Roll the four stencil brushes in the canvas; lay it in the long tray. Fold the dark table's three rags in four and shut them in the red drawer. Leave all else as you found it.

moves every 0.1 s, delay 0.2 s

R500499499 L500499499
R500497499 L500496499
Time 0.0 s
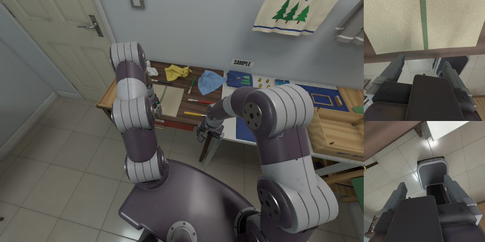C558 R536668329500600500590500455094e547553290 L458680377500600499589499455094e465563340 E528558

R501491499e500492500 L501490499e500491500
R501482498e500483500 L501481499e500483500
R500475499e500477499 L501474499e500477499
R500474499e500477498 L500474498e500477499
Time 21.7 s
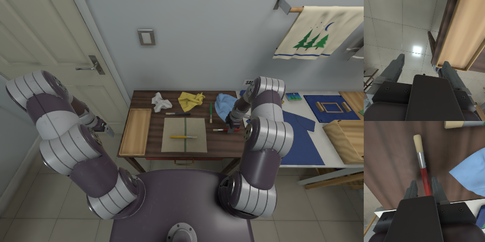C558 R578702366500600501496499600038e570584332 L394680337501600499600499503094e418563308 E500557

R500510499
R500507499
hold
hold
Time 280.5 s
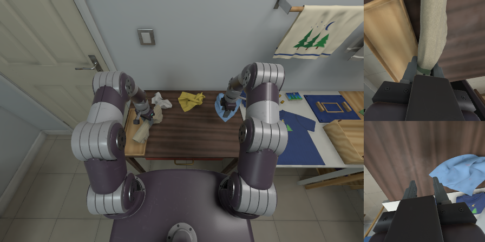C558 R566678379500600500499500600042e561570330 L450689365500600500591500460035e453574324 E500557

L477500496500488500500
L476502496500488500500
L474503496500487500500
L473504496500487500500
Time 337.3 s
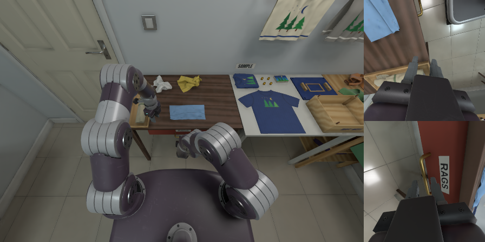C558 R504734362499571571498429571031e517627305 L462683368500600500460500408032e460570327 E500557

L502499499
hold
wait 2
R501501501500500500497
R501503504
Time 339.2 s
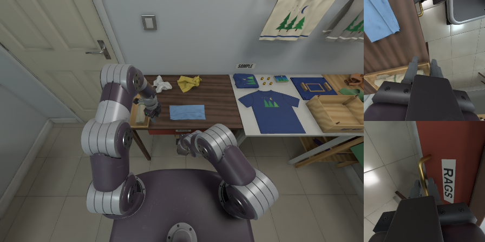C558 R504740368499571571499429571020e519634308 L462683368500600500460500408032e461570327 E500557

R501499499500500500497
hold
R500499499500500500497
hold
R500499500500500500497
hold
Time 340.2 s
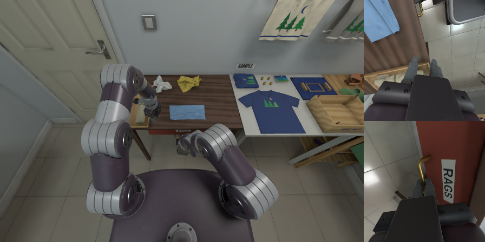C558 R504740368499571571498429571010e519634308 L462683368500600500460500408032e461570326 E500557

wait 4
R501499497
R501499495
R501499492499500501500
R501499489498500501500
R501500486497501500500
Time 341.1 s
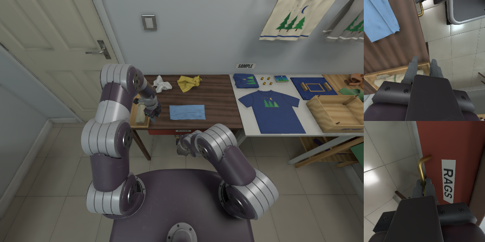C558 R504740367499571571498429571010e519634308 L462683368500600500460500408032e461570326 E500557

R501500483496501500500
R500500479494501501500
R500500476493501501500
R500500474492500501500
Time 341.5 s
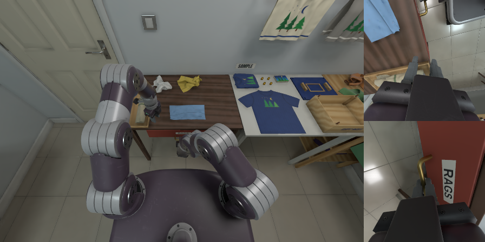C558 R505740362499574567497433574010e518632307 L462683368500600500460500408032e461569326 E500557

R500501473491500501500
R500501473491500501500e499490494 Le500501500
R500501472490501501500e499490494 Le500501499
R500501471489501501500
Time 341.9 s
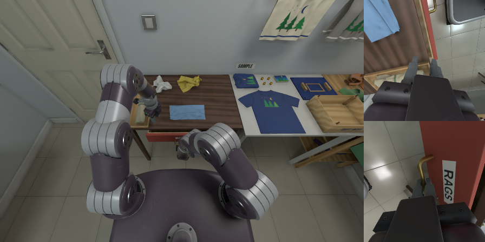C558 R505740352499581559497441581010e516627305 L462683368500600500460500408032e460570326 E500557

R499501471488500501500
R499501470488500501500
R499501470488500501500
R499501471488500501500
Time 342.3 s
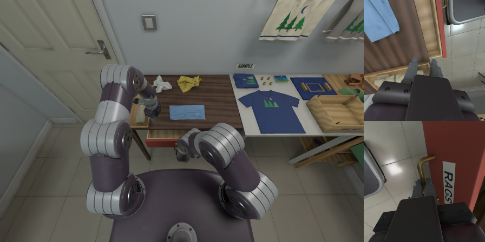C558 R505741340499589546497454589010e515622303 L462683368500600500460500408032e460570326 E500557

R499501474489501501500
R499501479491501501500
R499501485494501501500
R499501491
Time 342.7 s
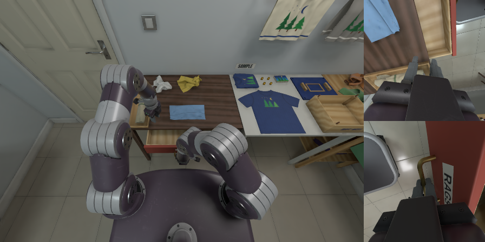C558 R506741330500595532497468595010e514618303 L462683368500600500460500408032e460570326 E500557

hold
R499501498499500500500
R499501499
hold
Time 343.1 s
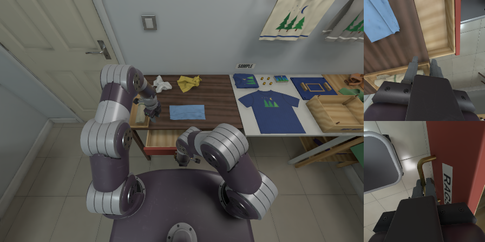C558 R506741327500596529498471596010e513617302 L462683368500600500460500408032e460570326 E500557

hold
Re499501503
Re494500508
Re490500512
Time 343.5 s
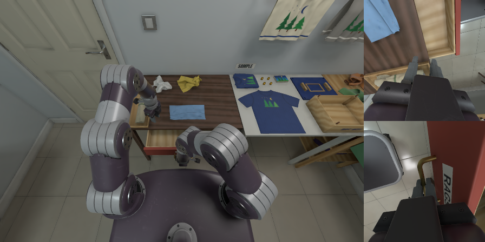C558 R506741327500596528497472596010e513617303 L462683368500600500460500408032e460570326 E500557

Re489500514
Re488500515
Re488501515
Re488501515
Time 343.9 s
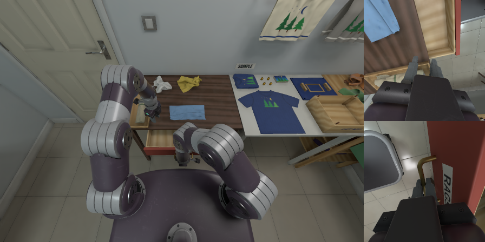C558 R506741327500596528497472596010e509616307 L462684368500600500460500408032e460570327 E500557

Re489502513
Re489502514 Le500501501
Re490502514
R500501499e491503511 Le500500502
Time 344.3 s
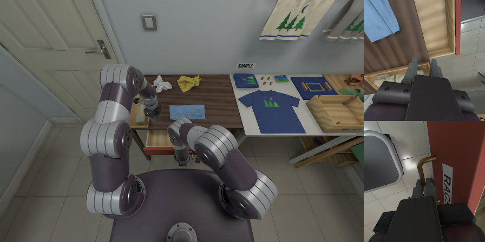C558 R505740327500596528497472596010e504615312 L462683368500600500460500408032e460569326 E500557

R500501496
R500501494
R501500493
R501500493
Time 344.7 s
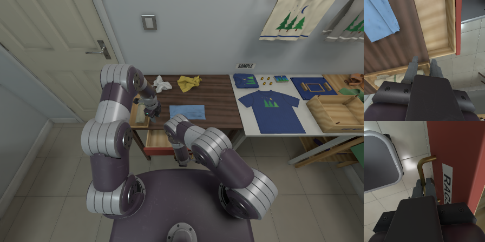C558 R506741326500596528497472596010e500616315 L462683368500600500460500408032e461570326 E500557

R501500493
R501500492500501500500
R501500492
R501500492
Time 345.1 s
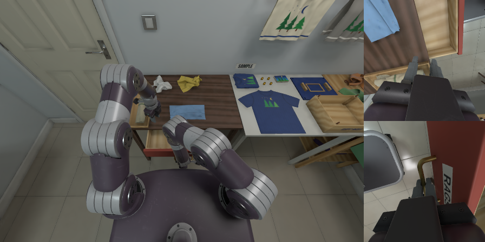C558 R506741324500596528497472596010e499616314 L462683368500600500460500408032e461570326 E500557

R502500493501501501500
R502500493
R502500492
R502500491
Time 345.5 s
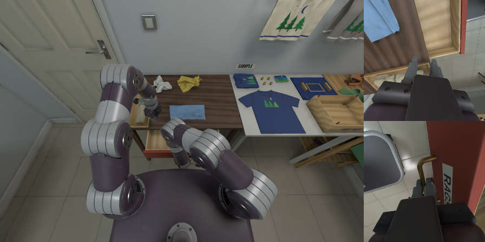C558 R506741321499596530497470595010e498617312 L462683368500600500460500408032e461570326 E500557

R502500492
R502500492
R502500492
R502500492
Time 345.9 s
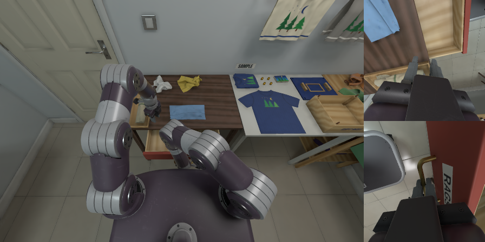C558 R506741319499596530497470595010e497617310 L462683368500600500460500408032e461570326 E500557

R502500492
R502500492
R502500492
R502500492
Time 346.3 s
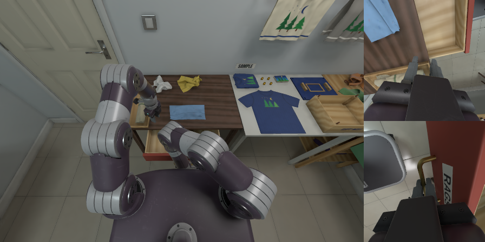C558 R506741316499596530497470595010e496617308 L462683368500600500460500408032e461570326 E500557

R502500492
R502500492
R502500492
R502500492
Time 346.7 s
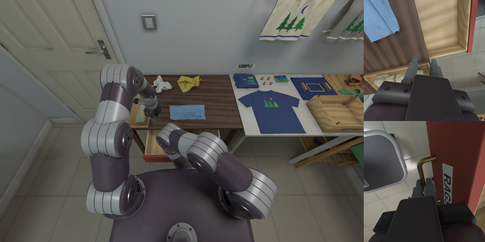C558 R506741314499596530497470595010e494618306 L462683368500600500460500408032e461570326 E500557

R502500492
R502500491
R502500491
R502500492
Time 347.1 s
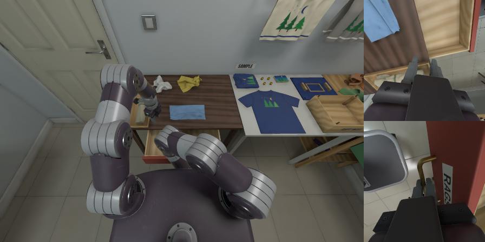C558 R506741311499596530497470595010e493618304 L462683368500600500460500408032e461570326 E500557

R502500492
R502500492
R502500492
R502500492
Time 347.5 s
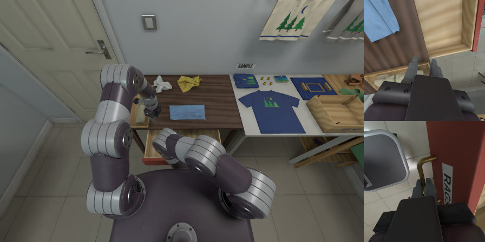C558 R506741309499596530497470595010e492618301 L462683368500600500460500408032e461570326 E500557

R502500493
R502500495
R502500497
hold
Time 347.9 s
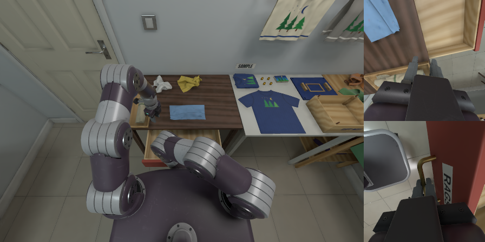C558 R507741307499596530497470595010e491619299 L462683368500600500460500408032e461570327 E500557

hold
R501499499500500500500
hold
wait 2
R501499499500500500500
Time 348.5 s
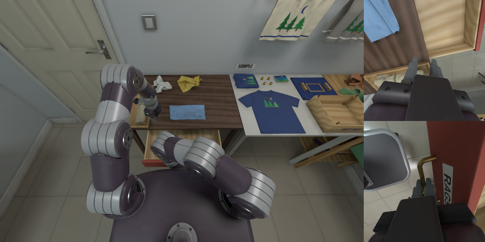C558 R507741306499596530497470595010e490619299 L462683368500600500460500408032e461570327 E500557

hold
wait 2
R501499499500501500511
hold
hold
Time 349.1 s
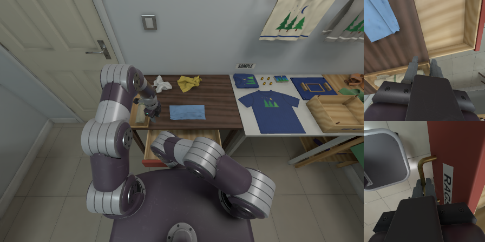C558 R506741306499596530496470595010e490619299 L462683368500600500460500408032e461570327 E500557

hold
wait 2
R501497499499501500500
R502493497497501500500
R502490497495501500500
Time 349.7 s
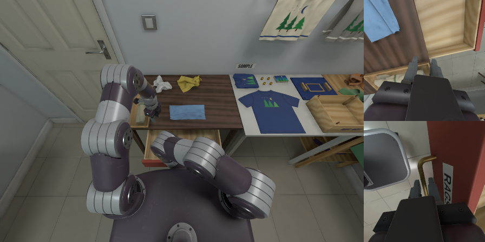C558 R507741306499596529497471595021e490619299 L462683369500600500460500408032e461570327 E500557

R502487497494501500500
R502484497493500500500
R503482496491500500500
R504481495489500500500
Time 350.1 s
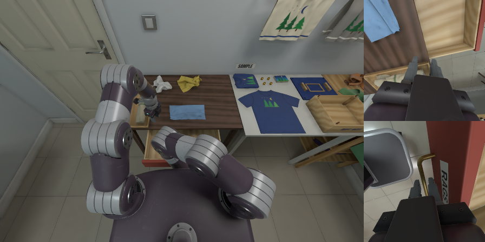C558 R507737305500597523498477597021e491614302 L462683369500600500460500408032e461570327 E500557

R505479494489500500500
R505477495491500500500
R505475497493500500500
R506474499495500500500
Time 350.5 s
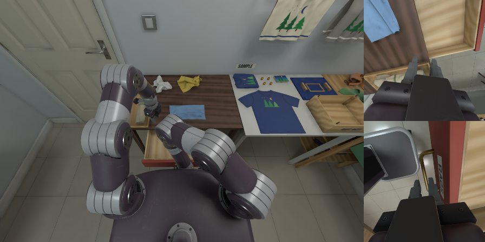C558 R508730304500599511498489599021e496604308 L462683369500600500460500408032e461570327 E500557

R507473501496500500503
R509474507
R513477514499500500506
R517480521
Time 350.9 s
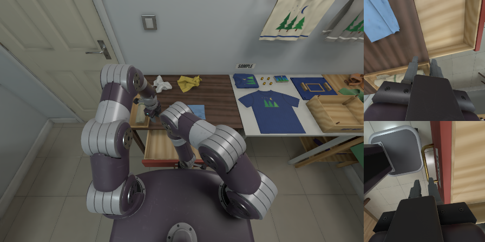C558 R511718303500600501498499600022e501592312 L462683368500600500460500408032e461570327 E500557

R520481526500500500503
R520483527500502500500
R518484527500505499500
R515486525500510499500
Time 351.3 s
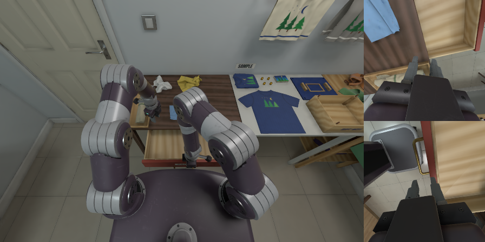C558 R517709311499600500498500600031e512582318 L462683368500600500460500408032e461570327 E500557

R511488525501514499500
R510490524501517499500
R510490524500517500500
R510490523500517500500
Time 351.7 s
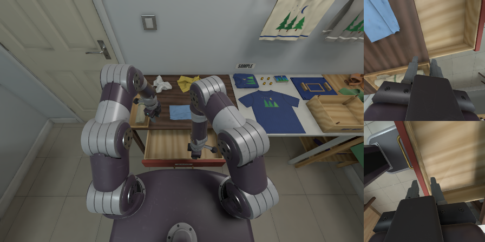C558 R523704322500600500511500599031e523576323 L462683368500600500460500408032e460570326 E500557

R510490523500517500500
R510490523500517500500
R510490523500517500500
R509491521501517500500
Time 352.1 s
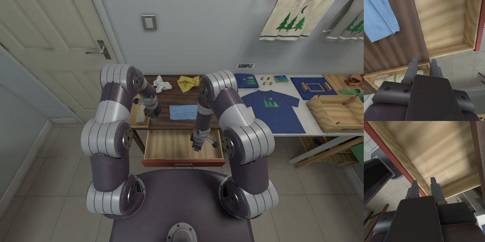C558 R526700333500600500535500594031e530573324 L462683368500600500460500408032e460570326 E500557

R508491520501517500500
R506492517500516499500
R503494515500516499500
R503495514500517500500
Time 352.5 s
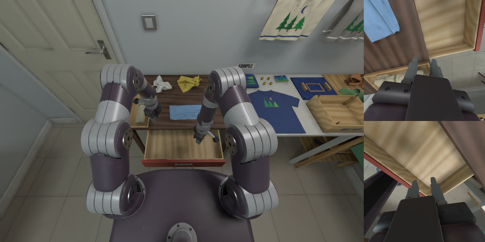C558 R530696342500600500557500582031e535570326 L462683368500600500460500408032e460570326 E500557

R503494514501517500500
R503494513500517500500
R502495513500517500500
R502495513500516500500
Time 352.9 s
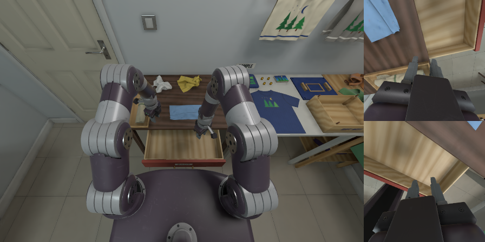C558 R531694349500600500575500566031e537570327 L462683368500600500460500408032e460570326 E500557

R503494514501516500500
R503495511501514500500
R502496509500511500500
R501497505500506500500
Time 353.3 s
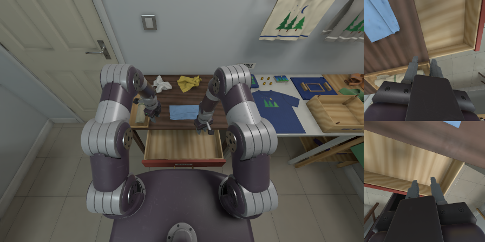C558 R532692355500600500589500546031e538570327 L462683368500600500460500408032e460570326 E500557

hold
hold
hold
hold
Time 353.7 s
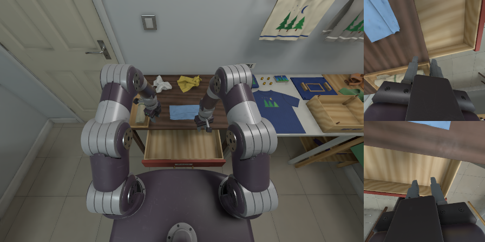C558 R532691358500600500593500536031e539570328 L462683368500600500460500408032e460570326 E500557

B501500500
B508500500
B521500500
B535500500
B545500500
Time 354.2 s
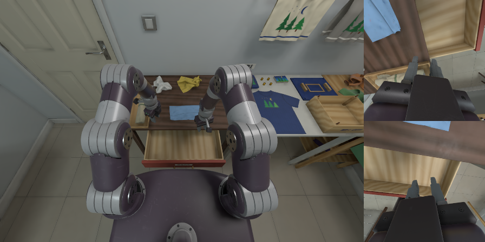C558 R532690359500600500593500537031e539570329 L462683369500600501460501408032e460570327 E500557

B550500500
B548500500
B539500500
B526500500
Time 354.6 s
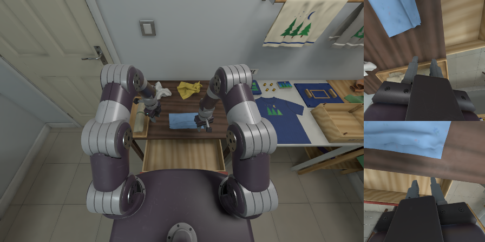C558 R532691357500600500593500537031e539570325 L462684368500600500460500408032e460570323 E500557

hold
hold
hold
hold
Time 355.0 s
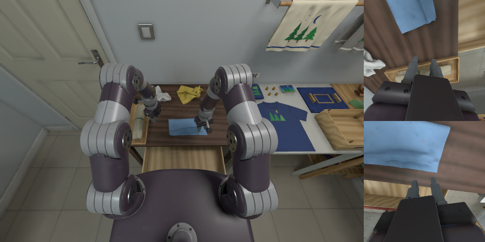C558 R532691356500600500593500537031e539569325 L462684367500600500460500408032e460569324 E500557

hold
R500501502
hold
hold
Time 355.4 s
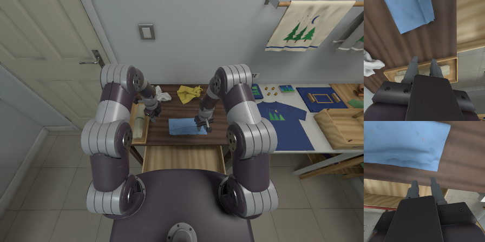C558 R532691358500600500593500537031e539570328 L462683368500600500460500408032e460570327 E500557

hold
hold
L501500500
R498500499501501500500 L504501501500503500500
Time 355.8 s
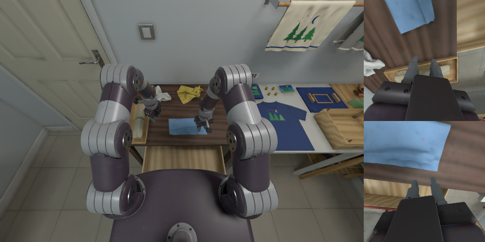C558 R532691358500600500593500537031e539570328 L462683368500600500460500408032e460569327 E500557

R496501498503503500500 L508502503500506500500
R493503497506504501500 L514503506500510500500
R491504497507505501500 L519505508500514500500
R490504498508506500500 L522507509500516500500
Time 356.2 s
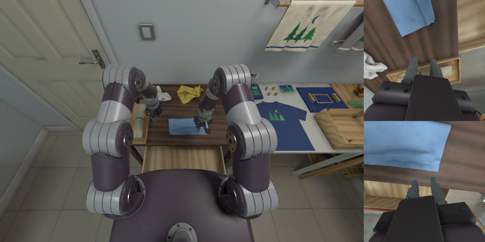C558 R531691357500600502594499535031e538570327 L463684369500600500456500410032e461571327 E500557

R489504498509507500500 L523508511501517500500
R488505497509507501500 L523508511501518500500
R487504498509507502500 L524508510501518500500
R488504499509507501500 L524508509501517500500
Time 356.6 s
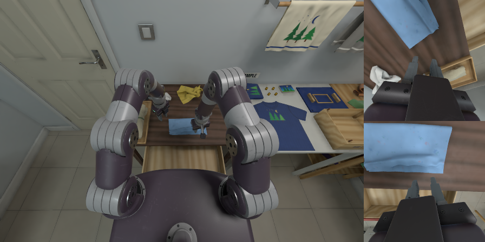C558 R526694356500599515597497525031e534571325 L473688374500600500435500424032e466576329 E500557

R489506499508506501500 L526509509500517500500
R490507501507505501500 L528511509501518500500
R490507505506504502500 L529512509501518500500
R490506508506504502500 L530513508502517500500
